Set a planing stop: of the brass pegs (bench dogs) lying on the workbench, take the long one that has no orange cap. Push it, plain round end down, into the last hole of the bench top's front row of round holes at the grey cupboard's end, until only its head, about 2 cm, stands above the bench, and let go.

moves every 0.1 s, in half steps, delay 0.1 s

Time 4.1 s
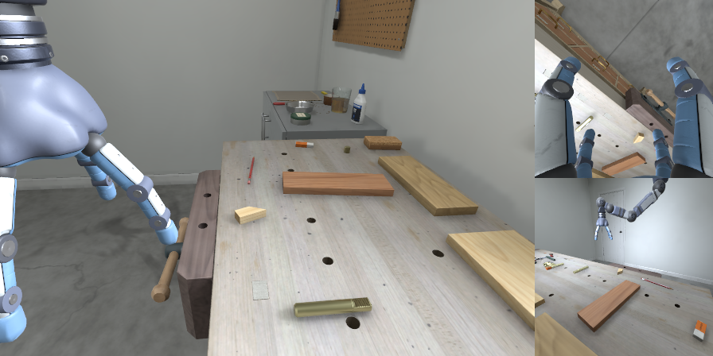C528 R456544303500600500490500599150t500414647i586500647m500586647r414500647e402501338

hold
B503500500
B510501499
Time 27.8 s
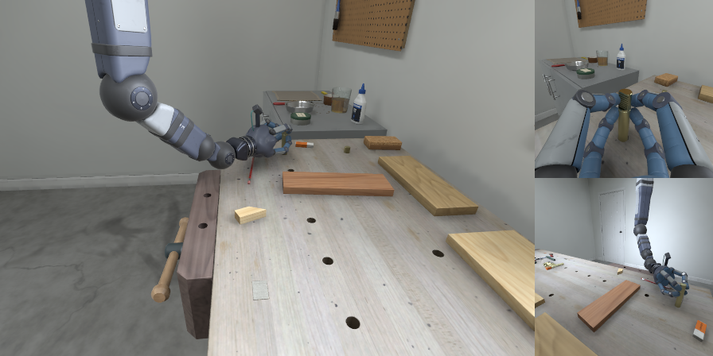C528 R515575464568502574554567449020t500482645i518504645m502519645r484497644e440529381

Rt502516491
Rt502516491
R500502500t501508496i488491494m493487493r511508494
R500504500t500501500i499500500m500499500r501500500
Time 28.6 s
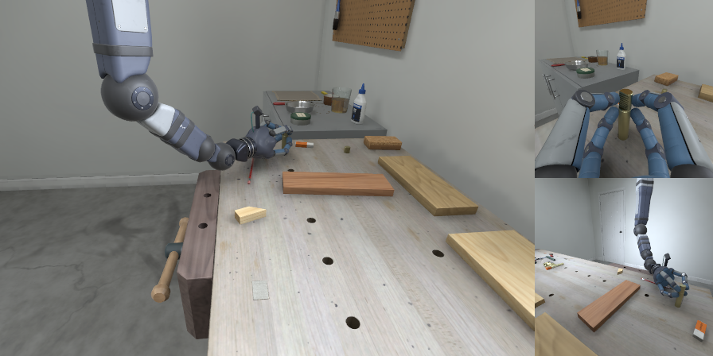C528 R515575464568502574554567449025t500481645i520506645m503521645r482496645e440529381

Rt500495500i505497500m498504500r494501500
Rt500491500i509496500m497509500r489503500
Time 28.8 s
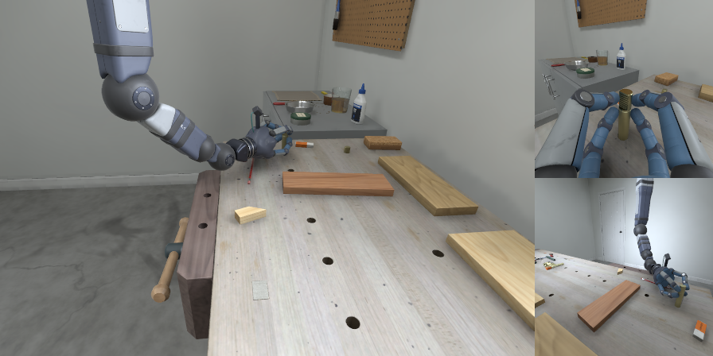C528 R515575464568502574554567449025t500480645i520506645m503521645r482496645e440529381

R500494500498500502500t500491501i510495501m497510501r489503502
R500482500492500508500t500495501i506496501m498506501r493502502
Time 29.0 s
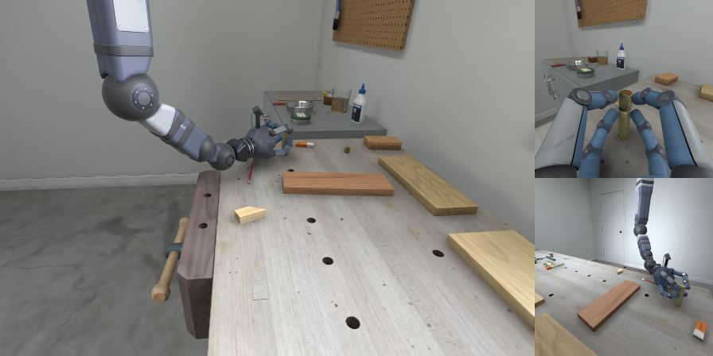C528 R515575464568502574554567449037t500474646i526503645m501527645r475498645e440529381

R502466500484500516500i502498501m499501501
R502450500475500525500
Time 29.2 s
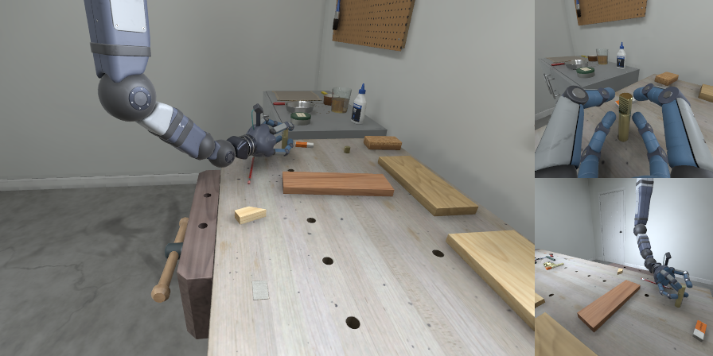C528 R515573464567508574551567446044t500471646i530500646m500531646r471499646e436528377

R502442502467500533500t500503500i498500500m500498500r503501500
R502446502461500539500t500505500i496500500m500495500r505500500
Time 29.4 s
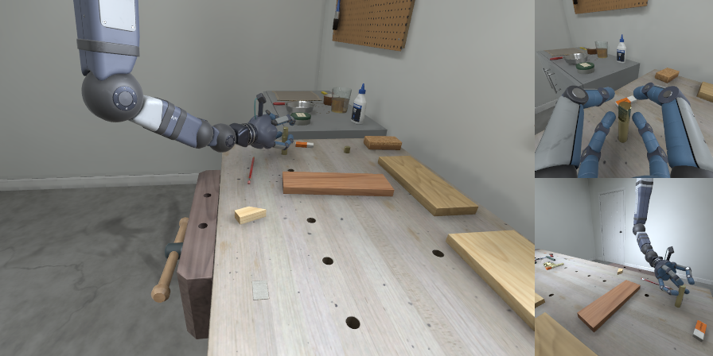C528 R515568464566522572544566439043t500471646i530500646m500530647r471500647e433527373

R504456504457500543500i496500500r505500500
R504474504453500545500t500505500i496500500m500495500r505500500
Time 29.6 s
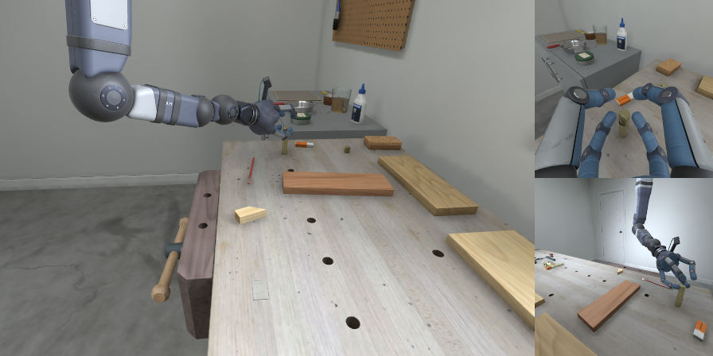C528 R516563464561542567535562430037t500474646i528500646m500527647r474500647e434527374

R506488504449502549500t500504500i496500500m500495500r505500500
R506496504444502550500t500505500i496500500m500495500r505500500
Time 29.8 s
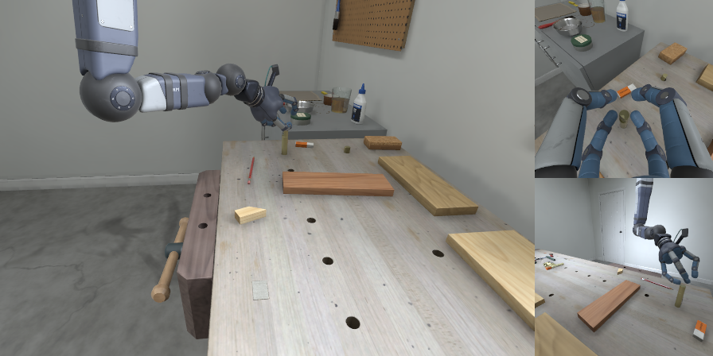C528 R516561464552563558525554419032t500477646i525500646m500525647r476500647e440529381

R506500506444502552500t500504500i496500500m500495500r505500500
R506504508446502552500t500505500i496500500m500495500r505500500
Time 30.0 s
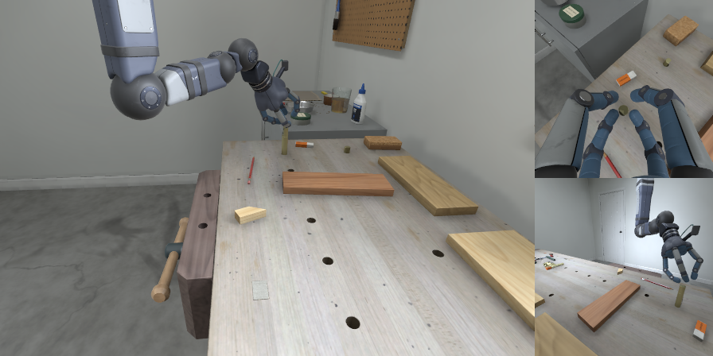C528 R516561464539581543515540410026t500480646i523500646m500522647r479500647e451529393

R510506506449502549500t500505500i496500500m500495500r505500500
R506506506455502543500t500505500i496500500m500495500r506500500
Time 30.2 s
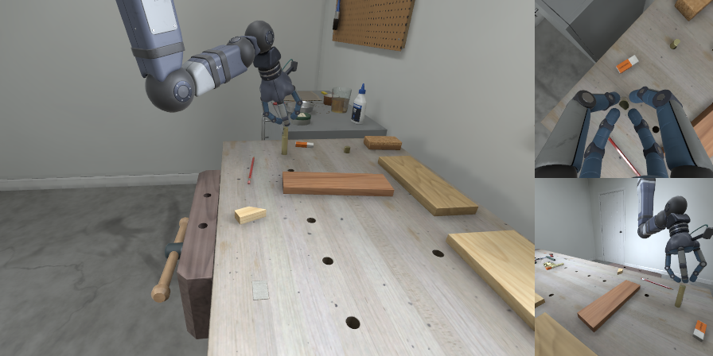C528 R516562464524594526509525403020t500483646i521500646m500519647r482500647e461526405

R504506504463502533500t500505500i495500500m500495500r506500500
R502506502473502523500t500505500i495500500m500495500r506500500
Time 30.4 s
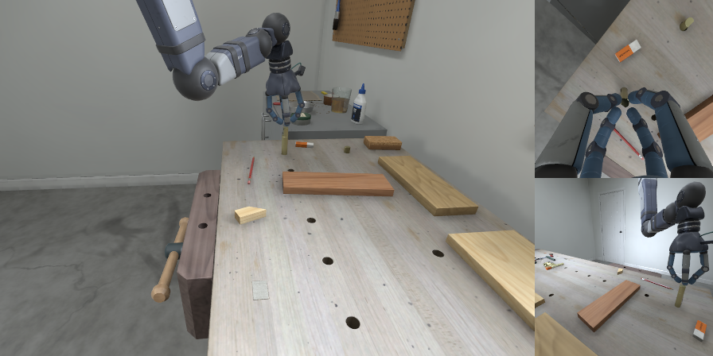C528 R516563465510599511505510401014t500486646i519500646m500516647r485500647e469522413

R500504502484500516500t500505500i495500500m500494500r506500500
R500502502492500508500t500505500i495500500m500494500r506500500
